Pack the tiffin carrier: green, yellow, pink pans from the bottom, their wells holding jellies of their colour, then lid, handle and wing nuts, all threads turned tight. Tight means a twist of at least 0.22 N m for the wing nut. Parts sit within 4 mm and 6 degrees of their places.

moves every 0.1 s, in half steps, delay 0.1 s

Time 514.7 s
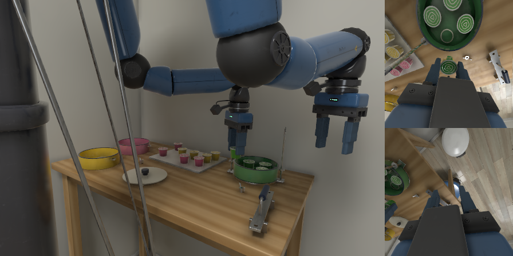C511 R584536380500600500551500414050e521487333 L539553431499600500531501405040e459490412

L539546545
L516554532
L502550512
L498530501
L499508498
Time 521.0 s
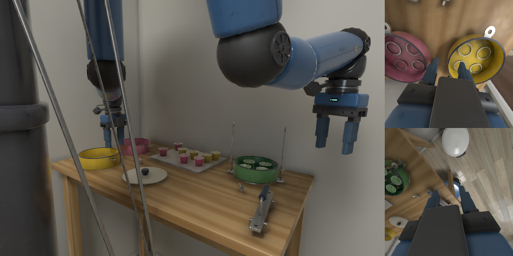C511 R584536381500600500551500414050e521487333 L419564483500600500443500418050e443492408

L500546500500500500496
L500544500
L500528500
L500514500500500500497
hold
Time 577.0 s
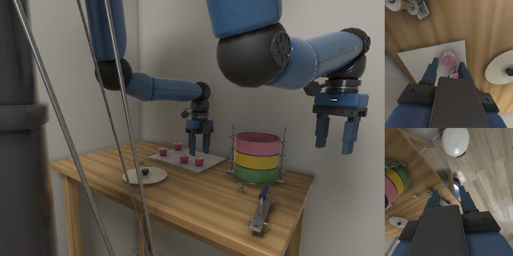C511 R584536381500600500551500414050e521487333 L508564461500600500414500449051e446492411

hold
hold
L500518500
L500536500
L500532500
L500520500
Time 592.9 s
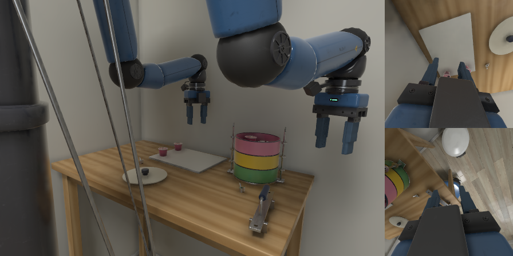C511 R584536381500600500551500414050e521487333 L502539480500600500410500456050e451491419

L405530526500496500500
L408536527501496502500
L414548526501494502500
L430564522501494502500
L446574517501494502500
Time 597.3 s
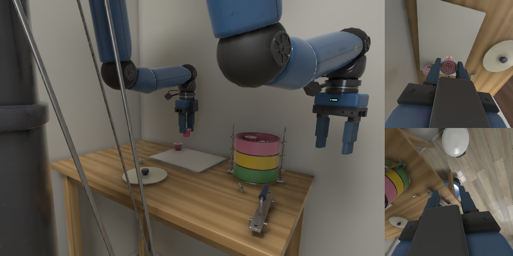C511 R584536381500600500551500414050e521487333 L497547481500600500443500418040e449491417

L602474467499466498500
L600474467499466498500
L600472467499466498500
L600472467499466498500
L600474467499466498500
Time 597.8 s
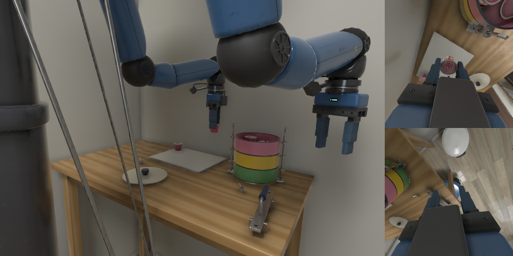C511 R584536381500600500551500414050e521487333 L525540472500600500472500404040e462489423

L600476462500466500500
L596478455500466500500
L589482445499466498500
L581488434499466498500
L572500425499466498500
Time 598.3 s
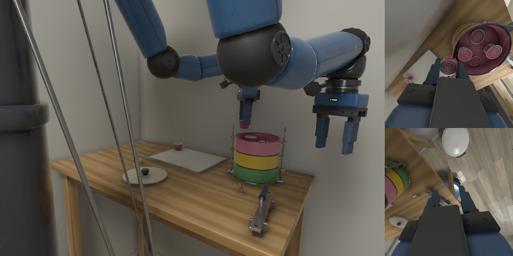C511 R584536381500600500551500414050e521487333 L552534460500600500504500400040e480482426

L562516423499468498500
L544534441500474500500
L521544471500484500500
L505538493499492498500
L498518501
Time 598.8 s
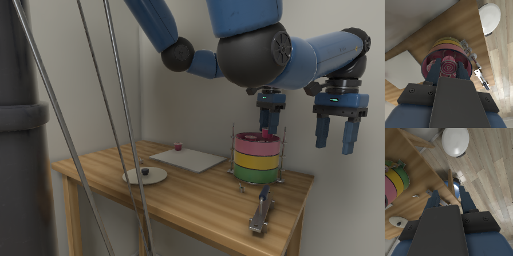C511 R584536380500600500551500414050e521487333 L566540444499600501530501405040e489478422

hold
hold
L500498500
hold
hold
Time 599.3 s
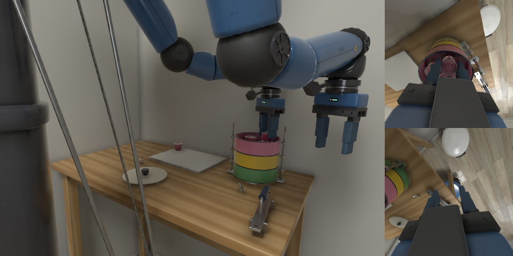C511 R584536381500600500551500414050e521487333 L566542444500600500531500405040e489478422

hold
L500514500
L500528500
L500526500
L500518500
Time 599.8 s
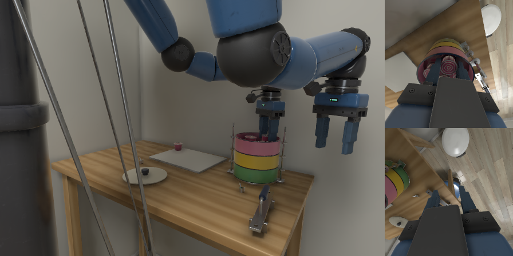C511 R584536381500600500551500414050e521487333 L566545444500600500531500405040e489478422

L500510500
hold
hold
L500500500501500502510
hold
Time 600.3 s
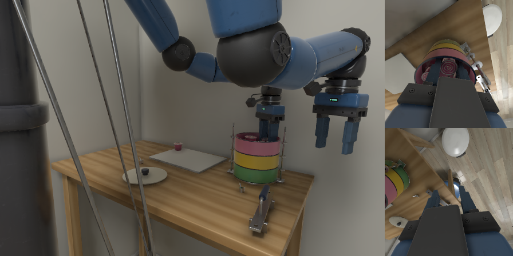C511 R584536381500600500551500414050e521487333 L566548444500600500531500405040e490478422

hold
hold
hold
hold
L499496498
L497474499
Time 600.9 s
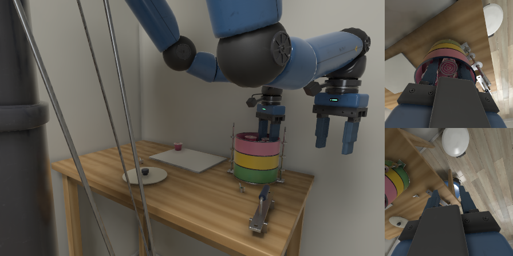C511 R584536381500600500551500414050e521487333 L566548444499600500531501405050e490477422

L495450503
L475444522
L450452544500502500500
L431474558
L423496564
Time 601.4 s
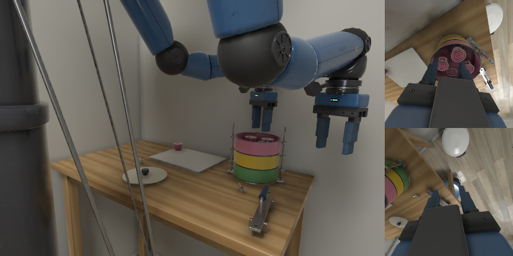C511 R584536380500600500551500414050e521487333 L559536450500600501530501405050e485480423

L419508566
L419512566
L419514566500502500500
L421516565
L422514567
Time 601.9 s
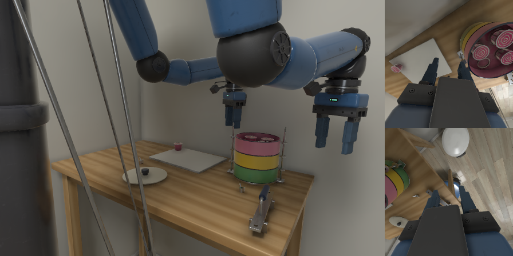C511 R584536381500600500551500414050e521487333 L537539468500600500529500404050e471486425

L420514568
L421514565
L421516565
L421514565
L421514565501502502500
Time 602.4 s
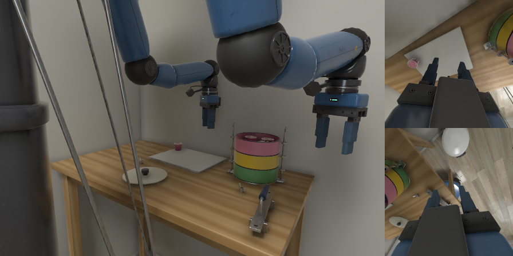C511 R584536381500600500551500414050e521487333 L515543487500600500529500404050e461488428

L421514565
L422516567
L423524564
L427534563500502500500
L435552554
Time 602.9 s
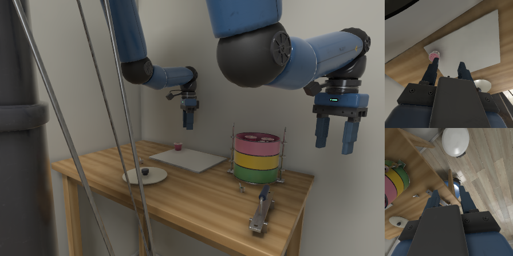C511 R584536381500600500551500414050e521487333 L493549505500600500528500404050e457487434

L450566542
L472564524
L491550509
L500528500
hold
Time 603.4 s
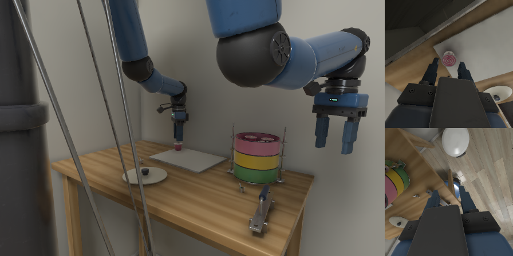C511 R584536381500600500551500414050e521487333 L484564513500600499527499404050e455485441

L502500499502500499500
hold
hold
L500518500
L500536500
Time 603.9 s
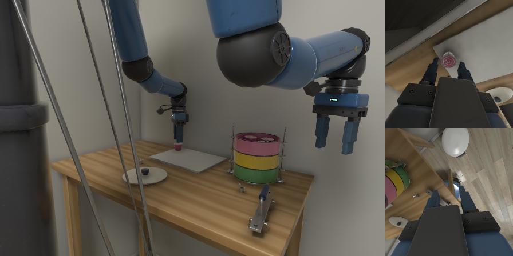C511 R584536381500600500551500414050e521487333 L484565513500600500527500404050e455485441

L500532500
L500520500
L499510498
hold
hold
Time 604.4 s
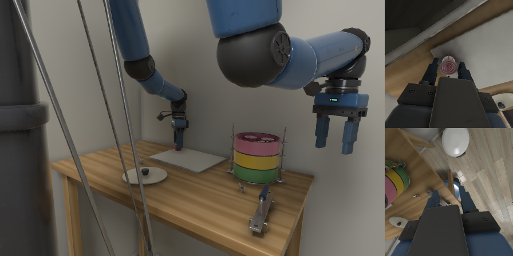C511 R584536381500600500551500414050e521487333 L484571513500600500527500404050e456484443

L500500500
L500500500500500500497
hold
hold
L500500500500500500497
hold
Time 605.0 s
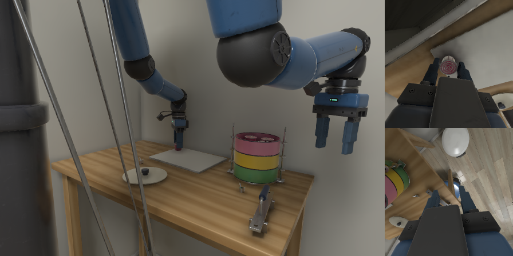C511 R584536381500600500551500414050e521487333 L484571513500600500527500404047e456484443

L500498500500500500497
hold
L500500500500500500497
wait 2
L500496500
L500476500
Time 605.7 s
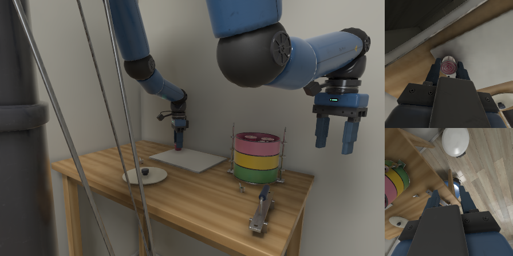C511 R584536381500600500551500414050e521487333 L484571513500600500527500404040e456484443

L504452495
L520430485
L537420472
L558428459
L571444450500498500500
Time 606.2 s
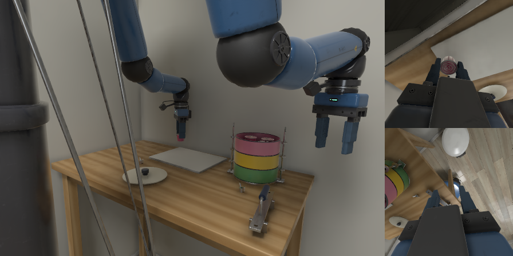C511 R584536381500600500551500414050e521487333 L489557510500600500527500404040e456486438

L579458444
L582468442
L584472441
L582474442
L584472441
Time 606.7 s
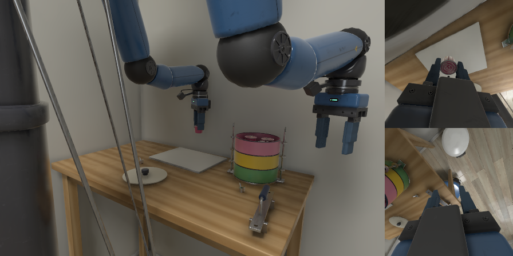C511 R584536381500600500551500414050e521487333 L510546495500600501528501404040e460487431

L584472441500498500500
L584472441
L584472441
L581472438497500499500
L576474434
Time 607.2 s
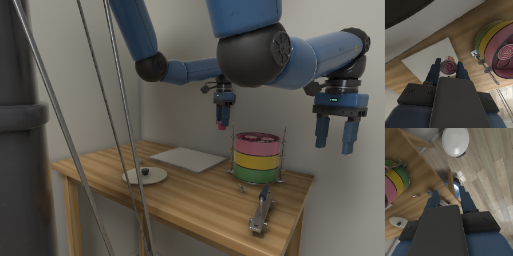C511 R584536381500600500551500414050e521487333 L533538478500600501529501404040e470485429

L564478424499498498500
L546482411
L524488402
L503496397
L492512401
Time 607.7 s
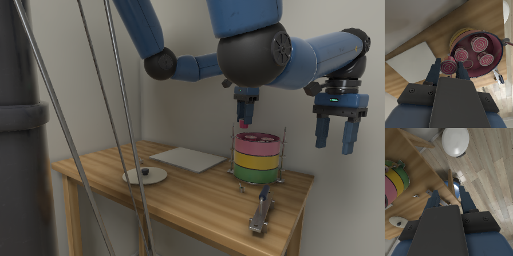C511 R584536381500600500551500414050e521487333 L548533456500600501530501405040e476484423

L489528413500498500500
L491542448
L497544481
L499528498
L500510500
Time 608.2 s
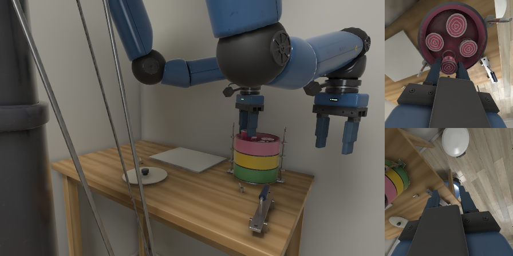C511 R584536380500600500551500414050e521487333 L546541437500600501531501405040e470488416

hold
hold
hold
hold
hold
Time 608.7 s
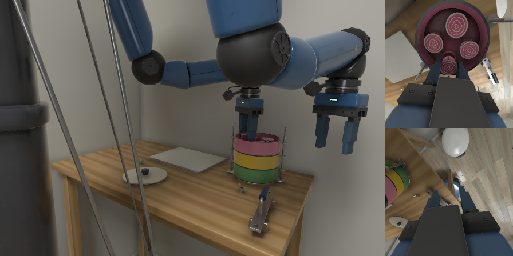C511 R584536381500600500551500414050e521487333 L546542437500600501531501405040e469488416

L501498502
hold
hold
hold
L500514500
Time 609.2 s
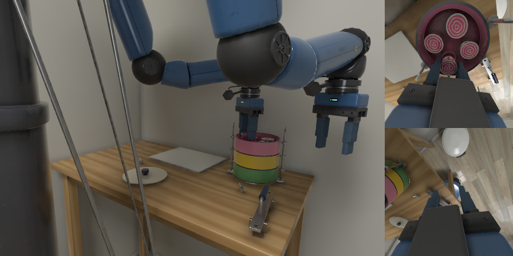C511 R584536381500600500551500414050e521487333 L547542438500600501531501405040e470488416

L500528500498500501500
L498528501
L500518500
L499510498
hold
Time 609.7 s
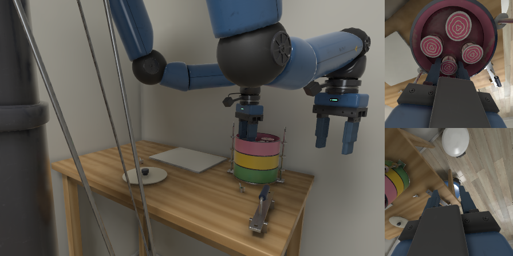C511 R584536381500600500551500414050e521487333 L547548438500600500531500405040e470488416

hold
hold
L500498500500500500510
hold
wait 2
L500500500
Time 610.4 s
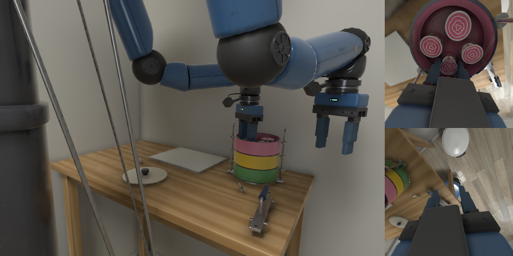C511 R584536381500600500551500414050e521487333 L547548438500600500531500405040e470488416

hold
L498496501
L500476500
L497452499
L483438498
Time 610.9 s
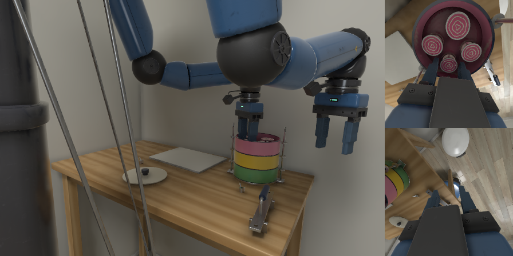C511 R584536381500600500551500414050e521487333 L547544438500600500531500405050e470488416

L461442495
L437474492
L418512488
L412538487
L415548488
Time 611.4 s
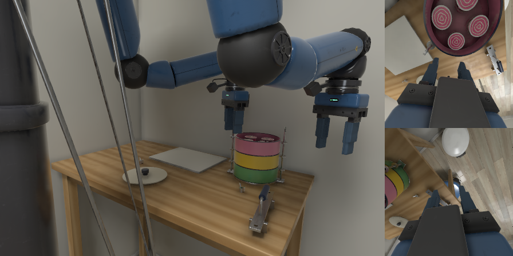C511 R584536381500600500551500414050e521487333 L532538436500600500531500405050e458491413

L418552488
L423552490
L439542491
L456530493
L479514498
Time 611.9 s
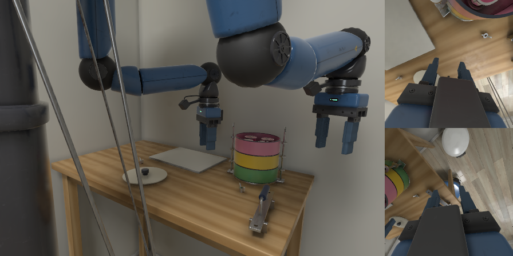C511 R584536381500600500551500414050e521487333 L512551433500600500531500405050e438492407

L493504499
L500500500
hold
B499501501
B495505505
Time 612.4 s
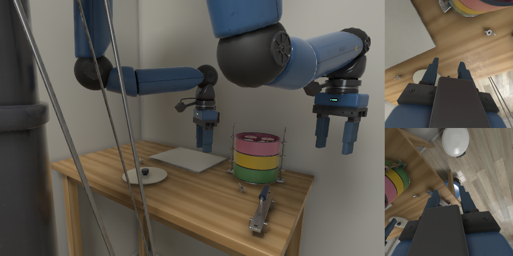C511 R584536381500600500551500414050e521487333 L510552433500600500531500405050e435492406

B487513512
B478521519
B473526523
B473526524
B477522521
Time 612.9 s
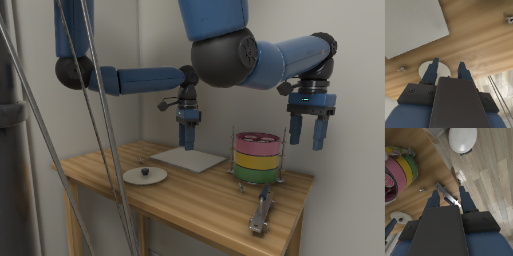C511 R569536392499600500556500417050e510487339 L492552439499600500537500407050e421492407

B485515515
hold
hold
hold
hold
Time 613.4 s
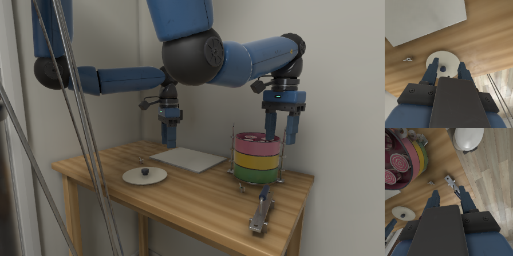C511 R560536397500600500559500420050e501487344 L481552442500600500540500408050e409492408

hold
hold
hold
hold
hold
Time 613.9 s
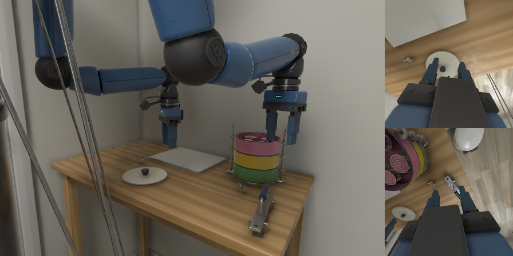C511 R559535398500600500559500420050e502487344 L481552442500600500540500408050e409492408

hold
R491506484500492500486 L480500493500498500497
R471508466500484500500 L449502486500494500496
R454510449500476500500 L424506481500490500500
R448514441500470500500 L414516478500488500500
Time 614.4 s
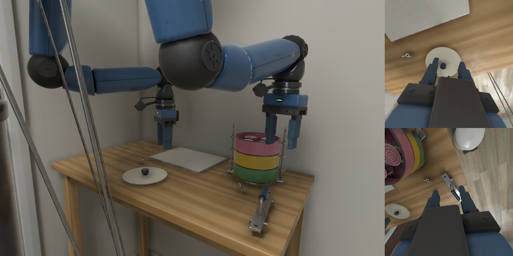C511 R557537393500600500566500425045e498489341 L475552440499600500543500410046e405491406

R451528438500468500500 L429542479500488500497
R460544443500468500500 L455566485502490499500
R473560459500470500500 L478566494500492500497
R484570476500472500500 L496550500500496500500
R491562488498478501500 L501528502500498500500
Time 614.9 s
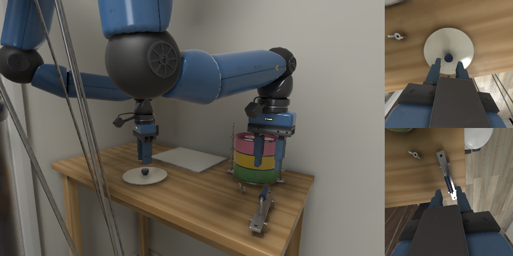C511 R545549378500600500585500447036e484492328 L461566436500600500551500414040e393488398

R495544498500486500500
R496522500
R497506499
hold
hold
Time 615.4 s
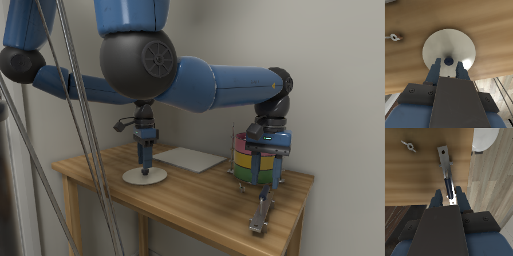C511 R544557378500600500589500455036e483492327 L461568437500600500552500414040e394488399

hold
hold
hold
R501498502
hold
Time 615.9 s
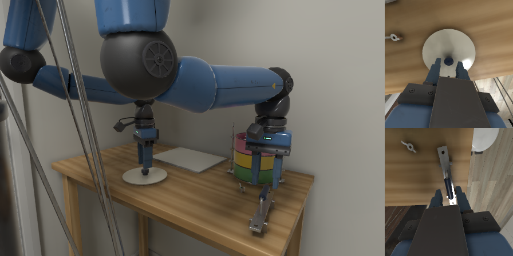C511 R544557378500600500589500455036e483492327 L461568437500600500551500414040e394488398

hold
hold
L502516499
L502532499
L502530499
L499520498
